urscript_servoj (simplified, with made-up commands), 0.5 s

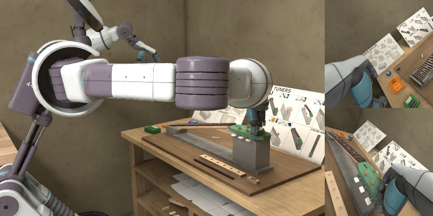R joints 126 65 -105 109 88 -41 3, 730 -249 168, 4 4 -100, 74 66 6, 0, tips 24 44 133, 27 72 135, 8 54 86. L joints 114 97 -67 121 85 -72 26, 561 517 352, 1 0 -100, -100 0 -1, 42, tips 22 -16 147, 21 -101 148, 9 -55 93. Torso joints 427. Base. Camera -19 -1274 566, 33 92 -23, 94 -35 -4
right: servoj([2.2015, 1.1270, -1.8413, 1.9048, 1.5438, -0.7110, 0.0602])
right: rq_move(255)
right: set_thumb([0.024, 0.044, 0.133])
right: set_index([0.027, 0.072, 0.135])
right: set_middle([0.008, 0.054, 0.086])
left: servoj([1.9983, 1.6948, -1.1702, 2.1157, 1.4796, -1.2632, 0.4551])
left: rq_move(166)
left: set_thumb([0.022, -0.016, 0.147])
left: set_index([0.021, -0.101, 0.148])
left: set_middle([0.009, -0.055, 0.093])
set_torso([0.427])
set_base([0.000, 0.000, 0.0000])

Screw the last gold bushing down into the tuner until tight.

right: servoj([2.2486, 1.0957, -1.8894, 2.0687, 0.9395, -0.9757, 1.0804])
right: set_thumb([0.025, 0.050, 0.130])
right: set_index([0.028, 0.065, 0.132])
right: set_middle([0.008, 0.054, 0.081])
left: servoj([2.0028, 1.6931, -1.1640, 2.1140, 1.4827, -1.2697, 0.4541])
left: set_thumb([0.021, -0.016, 0.147])
left: set_middle([0.009, -0.055, 0.092])
set_torso([0.424])
set_base([0.000, 0.000, -0.0004])
